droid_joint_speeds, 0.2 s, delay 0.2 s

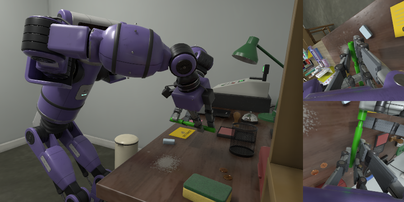R joints 123 75 -90 83 -51 58 -140, 712 -137 107, 16 55 -82, 21 79 57, 13. L joints 123 52 -81 84 -55 65 -143, 619 -96 107, -16 -55 -82, 21 79 -58, 15. Torso joints 348. Camera 838 -785 306, -42 88 -20, 90 44 4

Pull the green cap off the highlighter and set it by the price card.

[0.00, 0.00, 0.00, 0.00, 0.00, 0.00, 0.00, 1.00, -0.01, 0.11, 0.01, 0.25, -0.05, -0.08, 0.13, 1.00, 0.000]
